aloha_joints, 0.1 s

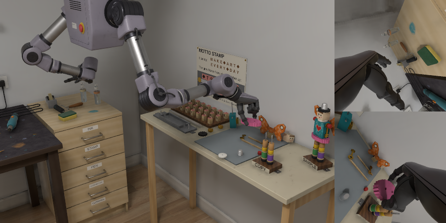R joints -7 30 99 5 -51 2, 468 -502 980, 9 -41 -91, 100 7 6, 31, tips 14 14 124, 23 75 125, 5 45 63, -12 42 56, -28 40 51. L joints -55 15 122 -48 -92 32, 23 484 1012, -69 59 -42, -71 -66 24, 96, tips 15 12 123, 26 -105 124, 5 -106 125, -16 -106 122, -40 -102 103. Torso joints 788. Base. Camera -693 -1584 1643, 51 77 -37, 83 -56 -3
[-0.962, 0.266, 2.135, -0.831, -1.609, 0.567, 1.00, 0.015, 0.012, 0.123, 0.026, -0.105, 0.124, 0.005, -0.106, 0.125, -0.016, -0.106, 0.122, -0.040, -0.102, 0.103, -0.121, 0.529, 1.728, 0.081, -0.885, 0.030, 0.32, 0.014, 0.014, 0.124, 0.023, 0.075, 0.125, 0.005, 0.045, 0.063, -0.012, 0.042, 0.056, -0.028, 0.040, 0.051, 0.788, 0.000, 0.000, 0.000]

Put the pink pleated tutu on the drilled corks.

[-0.961, 0.264, 2.135, -0.832, -1.609, 0.565, 1.00, 0.015, 0.012, 0.123, 0.026, -0.105, 0.124, 0.005, -0.106, 0.125, -0.016, -0.106, 0.122, -0.040, -0.102, 0.103, -0.079, 0.559, 1.655, -0.002, -0.937, 0.208, 0.16, 0.019, 0.044, 0.117, 0.021, 0.046, 0.116, 0.005, 0.045, 0.063, -0.012, 0.042, 0.056, -0.027, 0.040, 0.051, 0.788, 0.000, 0.000, 0.000]
